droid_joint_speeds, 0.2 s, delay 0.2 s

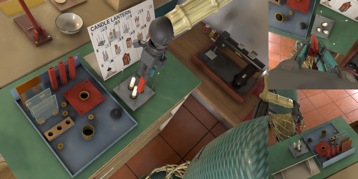R joints 151 33 36 130 -53 -56 70, 535 -141 313, 0 0 -100, -15 -99 0, 22. Torso joints 724. Base. Camera 356 394 1056, 19 -50 -85, -79 -59 17

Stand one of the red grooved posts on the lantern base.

[-0.19, -0.16, -0.19, 0.06, -0.25, 0.36, 0.14, 0.88, 0.000, 0.000, 0.000, 0.00]
